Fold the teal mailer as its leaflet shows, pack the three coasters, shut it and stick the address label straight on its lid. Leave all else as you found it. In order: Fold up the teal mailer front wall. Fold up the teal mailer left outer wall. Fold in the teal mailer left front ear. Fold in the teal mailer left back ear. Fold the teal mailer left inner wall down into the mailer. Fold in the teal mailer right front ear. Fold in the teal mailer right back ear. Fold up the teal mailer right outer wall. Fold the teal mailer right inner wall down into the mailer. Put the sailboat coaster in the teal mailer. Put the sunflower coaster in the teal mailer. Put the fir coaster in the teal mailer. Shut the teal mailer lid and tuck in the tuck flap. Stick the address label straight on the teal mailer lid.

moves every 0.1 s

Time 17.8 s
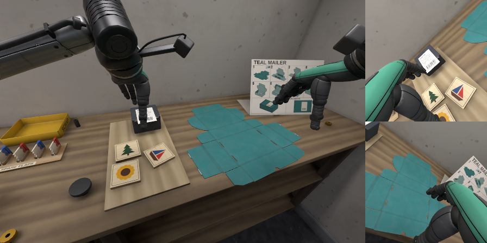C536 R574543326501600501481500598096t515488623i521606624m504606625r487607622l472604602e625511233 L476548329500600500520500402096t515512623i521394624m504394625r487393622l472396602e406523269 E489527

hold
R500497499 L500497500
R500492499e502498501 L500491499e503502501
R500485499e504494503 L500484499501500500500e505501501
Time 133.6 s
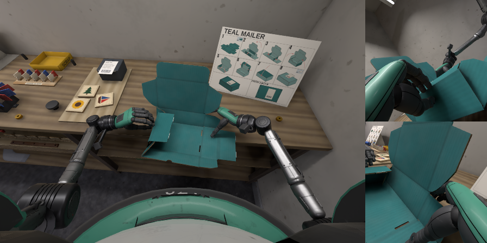C556 R530633340437578501460466585096t522488623i521605624m504604625r487605622l472602604e583595238 L466625331585552508448586497015t515468624i521437625m504438625r487438622l472435610e425592255 E499555

Rt488502500i500499500
R496509498t487503500 L501504500
R496511498t485503500 L500502500i499519493
Rt486503500 L499501501500502502500i499519493
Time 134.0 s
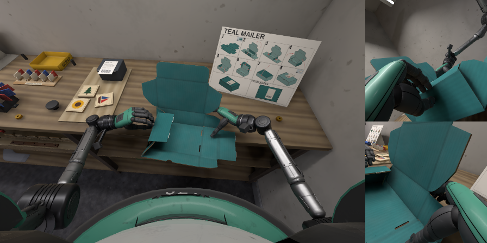C556 R530633340437578501460467585096t522488623i521604624m504604625r487605622l473600604e583595239 L465624331585552508448585497016t515468624i520440625m504434627r487438622l472435610e425593255 E499555

R496512498504500501500t485503500 L498501502499505503500m499495503
Rt482503499i501500500 L496503504499508504500m500504499
Rt481503499 L495504505499510504500m500506497
Rt479504499 L494504506499510505500i501514495
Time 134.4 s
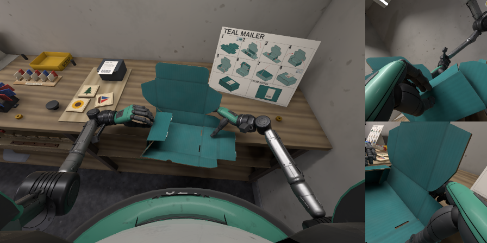C556 R530632340437578501460467585096t522489624i521604625m504604625r487605622l473600604e583595239 L464624332584555498445584503014t515468624i520441625m504437626r487438622l472435610e424590262 E499555

Rt478504498 L494504506499510505500i501514495m500503499
Rt478504498i500499500 L494505505499510505500i500513495m500501500
Rt477504498i500498501 L494505503500509504500
Rt478504498i500496501 L494505502500507504500
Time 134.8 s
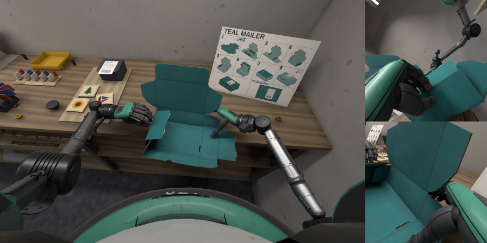C556 R530632340437578501460467585096t521488623i521603625m504604625r487605622l473600604e583595239 L462623333580558487442581510013t515468624i521442625m504438625r487438622l472435610e424584272 E499555

Ri500496501 L495504502500507504500i500510496
Rt479504499i500496501 L497504502500505504500i500509496
Rt480504499i500497501 L498505501
Rt481504499i499497501 L499505500i500508497
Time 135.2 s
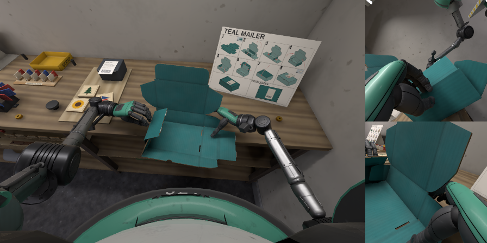C556 R530632340437578501460467586096t521488623i521598626m504604625r487605622l473600604e583595239 L461624334578561484440579513011t515468624i521448622m504436626r487438622l472435610e424580276 E499555

Rt478505499 Li500500501
Rt479505499 Li500491503
Rt478506499i500500499 Lt500501500i500490503m501503499
Ri500501500 L499503501t500504500i500490502m501500499r500497500l501497500
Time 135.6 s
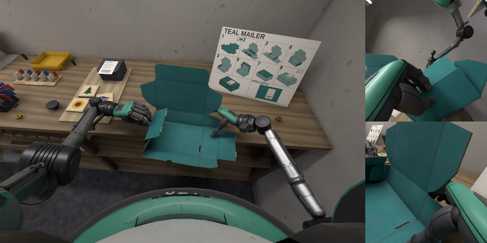C556 R530632340437578501460467586096t521488623i520596626m504604625r487605622l473600604e583595239 L461624333577561484440579513015t515468624i521440625m504436626r487438622l472435610e424580276 E499555

Rt477506499 L497503501
Rt476506498i500499500 Lr500497500
Ri500500499 Li500498500m500501499
Rt476507498i500502499 Li500498500
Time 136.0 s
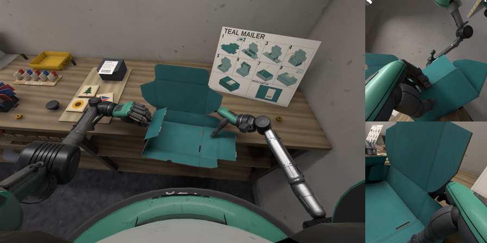C556 R530632340437578501460467586096t520488623i521596626m504604625r487605622l473601604e583595239 L460624333577561484440579513022t515472624i521436625m504433625r487434622l473433610e424580276 E499555

Rt475507498i500501500 Lm500502499
Rt476507498i500499501 Li500497500
Lm500503499
Ri501500500
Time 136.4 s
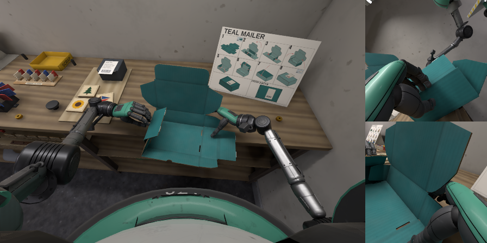C556 R530632340437578500460467586096t520488623i521596627m504604625r487605622l473601604e583595239 L460624333577561484440579513022t515472624i521435625m504434625r487434622l473433610e424580276 E499555

Rt477507499
Rt478507499i500502499
L501502502
L501504502i501499501m500503500
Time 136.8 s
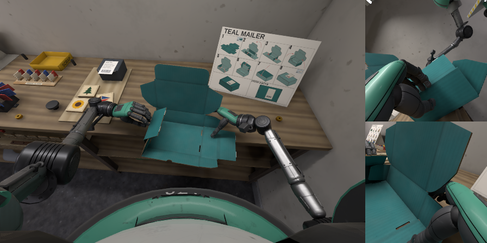C556 R530632340437578501460467586096t520489623i521598626m504604625r487605622l473601604e583595239 L460624333577561484440579513023t515472624i521434625m504434625r487434622l473433610e424580276 E499555

Rt477507499 L501505502
Rt480506499i500499501m500499500l499498501 L502507502m500504500
R497512498507500501500t491507501i500499500m500495500r500496500 Li500501500m500506499
R498511496510500499500t494506501i500499500 Lm500508498
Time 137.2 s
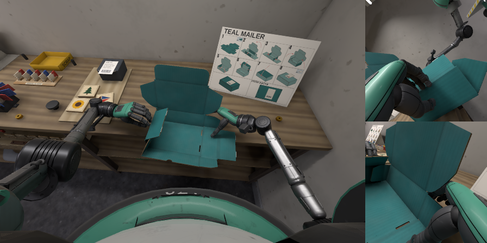C556 R530632340438578502460465585095t521489624i521597627m504601625r487603622l472597606e583595238 L460625333578561484441579514025t515472624i522434626m504430627r487434622l473433610e425579278 E499555

R497511494513499499500t494505501i500501499m500495500r500496500
R496510493514499499500t493507501m500497500r500496500l500501500 L501505501499500501500m500510497
R494511492514499499500t491505501i501508498m499500500r500495500 Lm500511497
R493511492514499498500t491518503i501500500m500497500 Lm500512497
